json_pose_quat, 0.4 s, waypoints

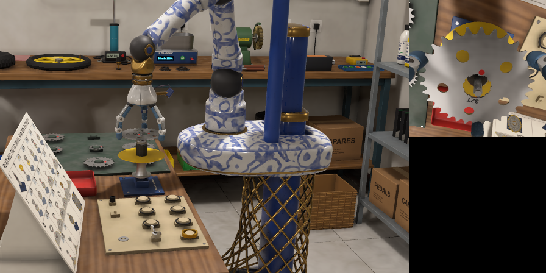R 379 243 164, 0 0 -100, 24 97 0, 125, tips 0 -72 147, 61 34 147, -60 34 147. Base. Camera 602 2030 689, -22 -93 -28, -98 21 4
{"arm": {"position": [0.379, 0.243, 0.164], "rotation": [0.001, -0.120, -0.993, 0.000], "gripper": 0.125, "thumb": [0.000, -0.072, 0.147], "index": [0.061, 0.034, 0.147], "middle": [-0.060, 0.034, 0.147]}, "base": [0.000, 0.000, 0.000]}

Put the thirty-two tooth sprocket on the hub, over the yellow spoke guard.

{"arm": {"position": [0.379, 0.243, 0.161], "rotation": [0.001, -0.119, -0.993, -0.002], "gripper": 0.110, "thumb": [0.000, -0.066, 0.148], "index": [0.052, 0.030, 0.148], "middle": [-0.052, 0.030, 0.148]}}
